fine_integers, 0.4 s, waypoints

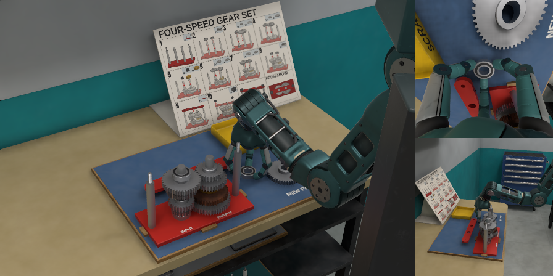R 455 239 27, 0 0 -100, -99 14 0, 37, tips 0 -27 152, 24 14 152, -23 13 152. Base. Camera -778 336 989, 82 0 -58, 2 -100 2
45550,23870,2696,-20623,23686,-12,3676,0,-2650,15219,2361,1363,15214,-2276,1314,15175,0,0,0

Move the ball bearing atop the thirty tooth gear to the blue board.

45524,23914,2728,-20623,23654,-15,4590,0,-3353,15250,2943,1690,15235,-2840,1659,15214,4,0,-2
